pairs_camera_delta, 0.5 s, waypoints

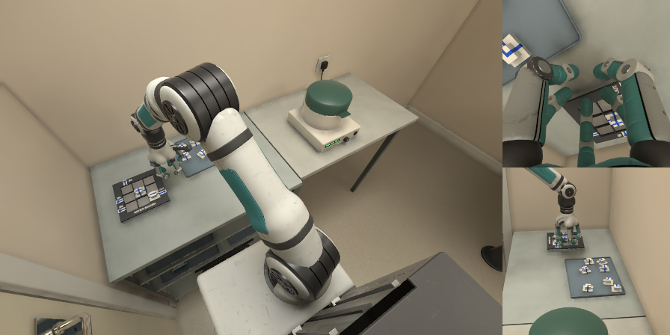R -322 5 880, 0 60 80, -78 50 -37, 39, tips 0 -28 146, 27 -9 147, 16 23 147, -16 23 147, -26 -8 147. Base. Camera 790, 0 -60 -80

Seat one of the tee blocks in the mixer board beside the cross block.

position x=+92 y=-95 z=+92 rotation rx=-0.3 ry=-7.0 rz=-9.3 grip=+1 thumb thumb_x=+0 thumb_y=+0 thumb_z=+0 index index_x=+0 index_y=+0 index_z=+0 middle middle_x=+0 middle_y=+0 middle_z=+0 ring ring_x=+0 ring_y=+0 ring_z=+0 little little_x=+0 little_y=+0 little_z=+0 | base forward=+0 left=+0 turn_left=+0.0
